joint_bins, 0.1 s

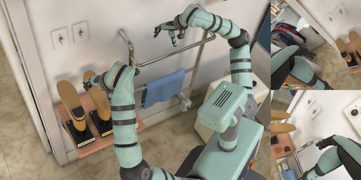R joints 129 78 -71 91 135 -117 83, 504 -247 543, 0 0 -100, 100 0 0, 81, tips 13 -10 103, 18 89 104, 3 90 105. L joints 150 64 -85 67 148 -126 80, 488 213 651, 0 0 -100, -100 0 0, 81, tips 13 10 103, 18 -89 104, 3 -90 105. Torso joints 204. Base. Camera 26 714 1559, 33 -51 -79, -81 -58 4

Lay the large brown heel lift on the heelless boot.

128 128 128 128 128 128 128 255 128 128 128 128 128 128 128 128 128 128 128 128 128 128 128 128 255 128 128 128 128 128 128 128 128 128 128 139 149 124
